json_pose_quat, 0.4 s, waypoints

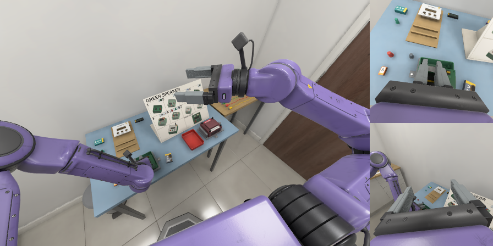R 419 -131 512, 59 78 -21, 81 -57 14, 94. L 475 110 91, 74 17 -65, 22 -98 0, 21. Base. Head -19 48. Camera 125 -26 697, 63 -22 -74, -33 -95 0
{"right": {"position": [0.419, -0.131, 0.512], "rotation": [0.241, -0.668, -0.396, -0.582], "gripper": 0.094}, "left": {"position": [0.475, 0.110, 0.091], "rotation": [0.046, -0.902, -0.101, -0.417], "gripper": 0.021}, "base": [0.000, 0.000, 0.000], "head": [-0.332, 0.837]}

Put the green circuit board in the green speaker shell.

{"left": {"position": [0.493, 0.113, 0.087], "rotation": [0.047, -0.900, -0.106, -0.420], "gripper": 0.000}}
